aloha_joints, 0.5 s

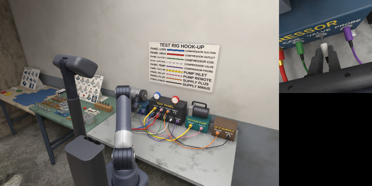R joints -33 50 64 -23 44 47, 638 299 870, 49 0 -87, -1 -100 0, 13. Torso joints 410. Base. Camera -466 -441 1643, 77 49 -41, 52 -85 -3
[-0.569, 0.865, 1.108, -0.399, 0.764, 0.815, 0.12, 0.410, 0.000, 0.000, 0.000]

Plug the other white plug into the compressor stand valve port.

[-0.556, 0.892, 1.058, -0.386, 0.777, 0.788, 0.00, 0.409, 0.000, 0.000, 0.000]
